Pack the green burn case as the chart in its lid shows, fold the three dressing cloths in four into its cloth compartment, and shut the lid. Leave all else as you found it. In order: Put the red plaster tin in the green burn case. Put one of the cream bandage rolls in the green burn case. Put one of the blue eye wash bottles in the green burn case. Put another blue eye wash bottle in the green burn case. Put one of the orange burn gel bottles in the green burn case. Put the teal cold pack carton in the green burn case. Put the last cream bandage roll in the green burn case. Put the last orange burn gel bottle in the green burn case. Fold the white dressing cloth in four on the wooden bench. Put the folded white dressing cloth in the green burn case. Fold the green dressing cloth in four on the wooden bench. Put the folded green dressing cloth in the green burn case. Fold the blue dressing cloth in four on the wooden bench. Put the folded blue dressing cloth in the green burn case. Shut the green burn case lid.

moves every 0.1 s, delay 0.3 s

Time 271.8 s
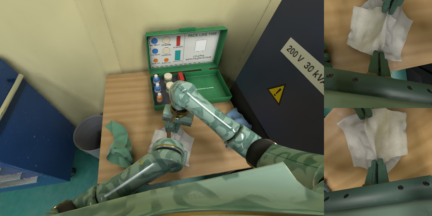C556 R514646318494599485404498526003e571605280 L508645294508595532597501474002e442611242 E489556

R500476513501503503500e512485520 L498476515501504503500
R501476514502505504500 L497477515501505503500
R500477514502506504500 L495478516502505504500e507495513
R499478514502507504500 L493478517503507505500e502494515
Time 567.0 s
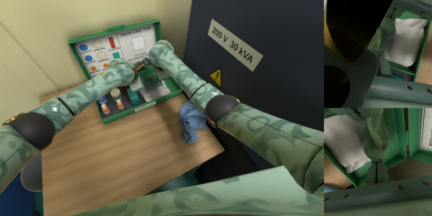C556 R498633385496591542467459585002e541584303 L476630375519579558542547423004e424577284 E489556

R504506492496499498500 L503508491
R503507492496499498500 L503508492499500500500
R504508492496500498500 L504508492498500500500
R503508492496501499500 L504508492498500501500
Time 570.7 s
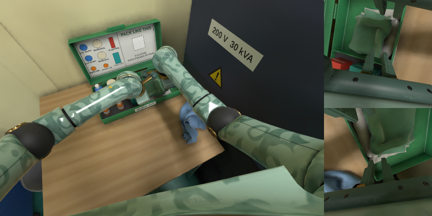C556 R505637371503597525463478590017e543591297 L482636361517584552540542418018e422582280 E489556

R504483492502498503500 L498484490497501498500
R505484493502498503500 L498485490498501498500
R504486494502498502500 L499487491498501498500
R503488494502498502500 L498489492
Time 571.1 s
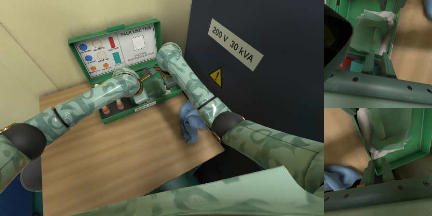C556 R506631368499596528462474589017e547594295 L482630357520585549540539417018e418581280 E489556

R502492496 L499491494499500499500
R501495497501499501500 L500495496499500499500
hold
L500499500
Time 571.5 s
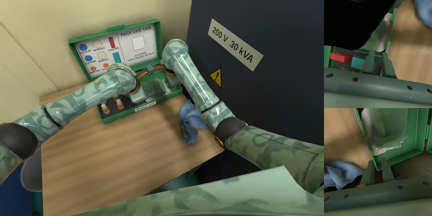C556 R508625365494595531460470587017e549597292 L481625353522586547540536416018e414580279 E489556

hold
hold
R499498500 L499498497
R498497500 L499497494500500499500
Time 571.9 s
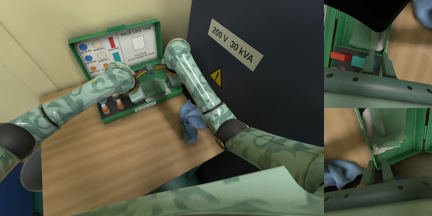C556 R508624365493595532460468586017e549597291 L481624352523586546540535415018e413579279 E489556

R497496499 L499495490499501498500
R496495499 L499493486499501498503
R494493499 L499492482499500497500
R493492499 L502494479498500496503
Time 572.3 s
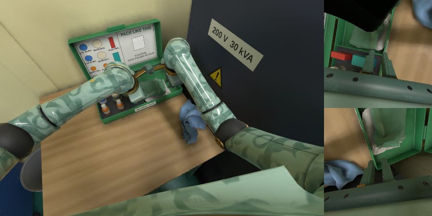C556 R508623365493595532460469586017e549597292 L480623351524586546540534415018e412579279 E489556

R493491499 L506498477498499495500
R494492499 L510502476497498494503
R494492499 L514507475497498493500
R494492499 L517510474497498492503
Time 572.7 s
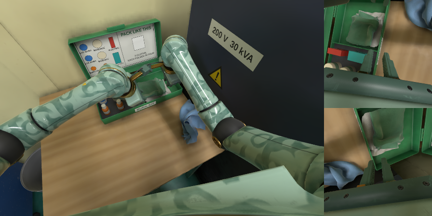C556 R505620365493595531460469586017e546596293 L481620343528585544542530414023e407581275 E489556

R495493499 L518511474497497491500
R496495499 L518511474496497491503
R497497500 L518511473496497491500
R498498500 L518511473497497492503
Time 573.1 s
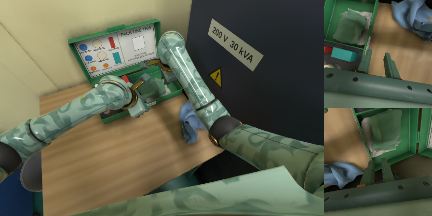C556 R503618364493595531460469586017e544595293 L486623334535584542547523415029e407584271 E489556

L518511473497497491500
L518510474497497491500
L516509477497498492500
L514508480497498494500
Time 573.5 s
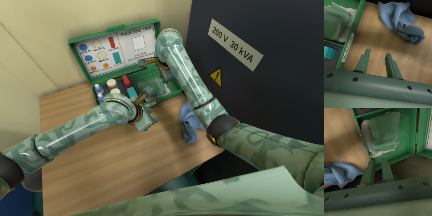C556 R501616364493595531460469586017e542594293 L494628322544581539554511416035e408593263 E489556

L510506486498498496500
L506504490499499497500
L503502495
hold
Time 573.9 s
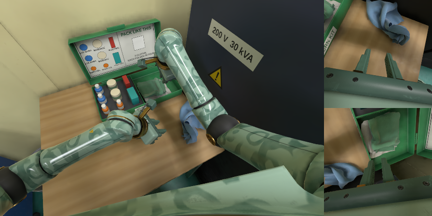C556 R501616364493595531460469586017e542594293 L500631313551578538557503418035e409597258 E489556

hold
hold
hold
L502500500500500500497
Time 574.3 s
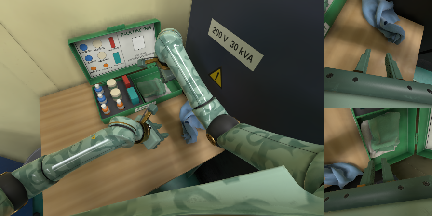C556 R501616364493595531460469586017e542594293 L502633311552577537558500418035e409598256 E489556

L504502500500501500500
L507505501499502500497
L510507501499503500500
L513509501500503501497
L514510501500503501500
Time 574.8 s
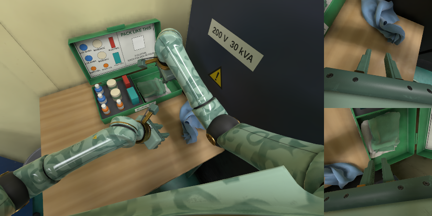C556 R501616364493595531460469586017e542594293 L503633311553577537557500418029e410598256 E489556

L515510502499504501497
L515511502499504501500
L515511502500504501497
L515510501500504500500
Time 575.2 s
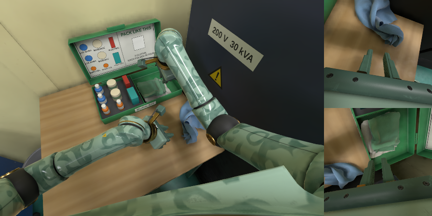C556 R501616364493595531460469586017e542594293 L508637312553578534553500415023e414599258 E489556

L514509501500503500500
L511508501500502501500
L508505501500502501500
L505503501
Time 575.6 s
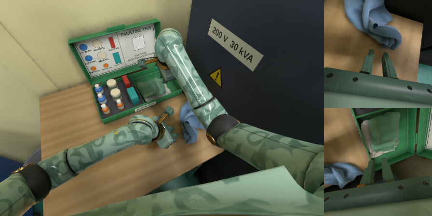C556 R501616364493595531460469586017e542594293 L514642313555578530548500412020e420599261 E489556

L503502500500501500500
hold
hold
hold
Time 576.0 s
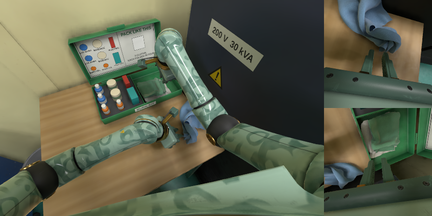C556 R501616364493595531460469586017e542594293 L518644313555579529546500411020e424599262 E489556

L500500500
L501502500500500500497
L503504499
L504506499
L504507499
L504508499
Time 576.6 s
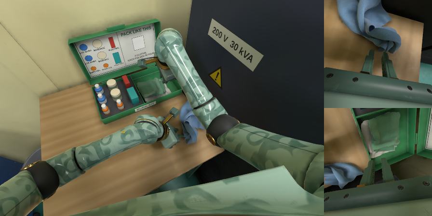C556 R501616364493595531460469586017e542594293 L518645313555579528546500411017e424599263 E489556

L505507500
L506506500
L506505501
L506503501
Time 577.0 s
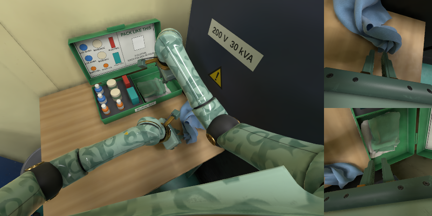C556 R501616364493595531460469586017e542594293 L520648313555579528546500411017e427600262 E489556

L506502502
L506501502
L505501502
L504501502
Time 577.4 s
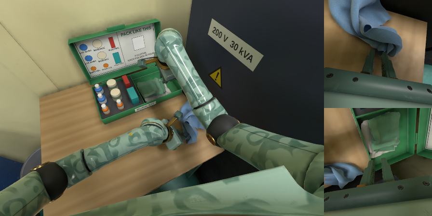C556 R501616364493595531460469586017e542594293 L522650314555579528546500411017e429601262 E489556

L503501501
hold
L501500500
hold
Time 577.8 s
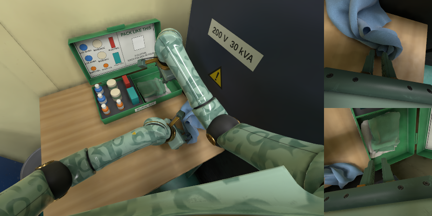C556 R501616364493595531460469586017e542594293 L524651315555579528546500411017e431600263 E489556

hold
hold
hold
L500499500499500501503
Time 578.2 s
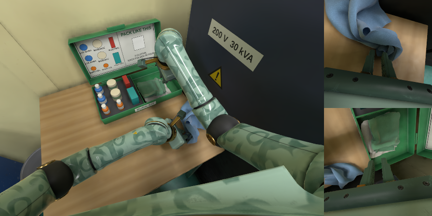C556 R501616364493595531460469586017e542594293 L525651315555579528546500411017e432600263 E489556

L501498500499500502507
L502496500498500503500
L502495499498500504500
L502496500498500505500
L503498500498500505500
L503500500498500503500
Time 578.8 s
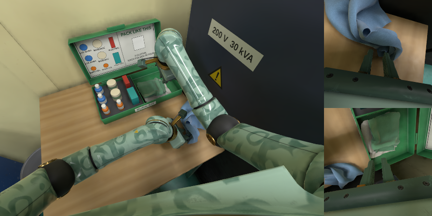C556 R501616364493595531460469586017e542594293 L525650315553580527546500411024e433600264 E489556

L503502500499500502500
L501504500
L501505501
L502505501
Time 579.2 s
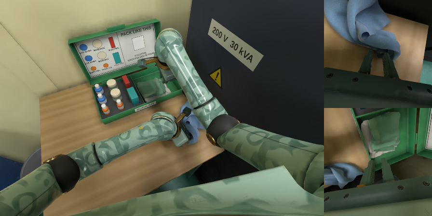C556 R501616364493595531460469586017e542594293 L526649315548584525546500411024e436598266 E489556

L502504500
L502502500
L501501500
hold
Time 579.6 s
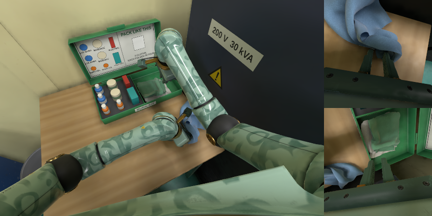C556 R501616364493595531460469586017e542594293 L527651316547585524546500411024e438598267 E489556

hold
L500502500500500500497
L500502499
L499501499500500500497
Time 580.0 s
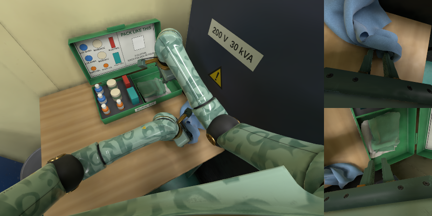C556 R501616364493595531460469586017e542594293 L527652316547585524546500411024e438599267 E489556

hold
hold
L500501500500500501497
hold
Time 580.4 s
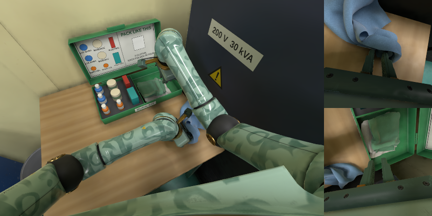C556 R501616364493595531460469586017e542594294 L527652315548584524545500411019e438599266 E489556

hold
hold
L500501499500499500497
L500501499500499500508
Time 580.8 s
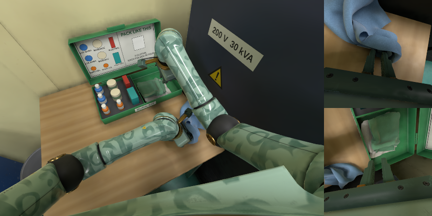C556 R501616364493595531460469586017e542594294 L527652315547585524545500411016e438598267 E489556

hold
hold
hold
hold
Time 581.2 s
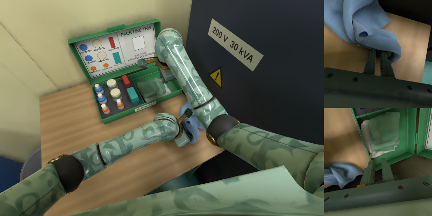C556 R501616364493595531460469586017e542594293 L527652315547585525546500411013e438599266 E489556

L500501499500500500497
L500500499
L499500500500500500497
hold
L500500500500500501497
hold
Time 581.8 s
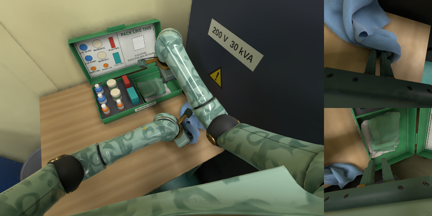C556 R501616364493595531460469586017e542594293 L527652315547585525546500411004e438599266 E489556

hold
hold
hold
hold
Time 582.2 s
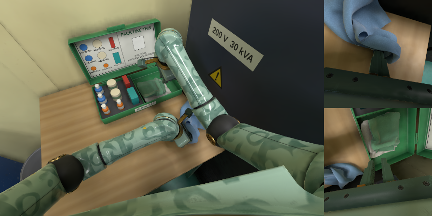C556 R501616364493595531460469586017e542594293 L527652315547585524546500411000e439599266 E489556

L499499499
L498497499
L497494499
L496491499
L494490498
L494488498e489496503
L493488498
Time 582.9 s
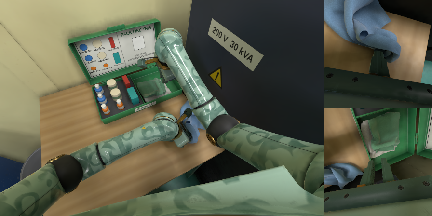C556 R501616364493595531460469586017e542594293 L527651315547585524546500411000e438599266 E489556

L493488498
L493488497
L494488497
L494489498
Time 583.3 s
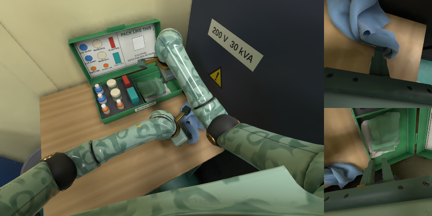C556 R501616364493595531460469586017e542594293 L524646314547585525546500411000e434598267 E489556

L495491499
L497493499
L498495499
hold
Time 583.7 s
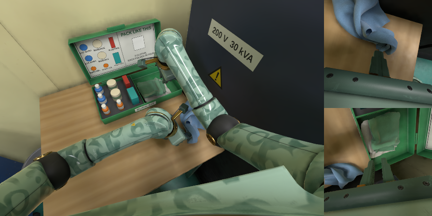C556 R501616364493595531460469586017e542594293 L521641313547585525546500411000e430597268 E489556

hold
hold
L501501500500500500508
L502501500500500501514
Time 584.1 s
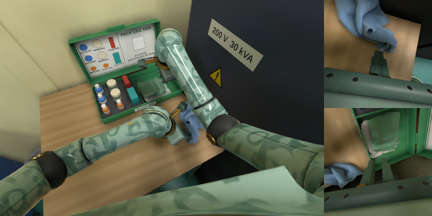C556 R501616364493595531460469586017e542594293 L520639313547585524546500411000e429596268 E489556

L504502501499500502500
L506503502498500503507
L507504502498500504500
L508505503498500505507
L508505503497500505500
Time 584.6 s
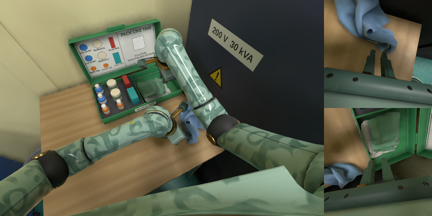C556 R501616364493595531460469586017e542594294 L521640313546586524546500411014e431596269 E489556

L509504503497500505500
L508505502498500505500
L507505502498500504500
L506505502498500503500
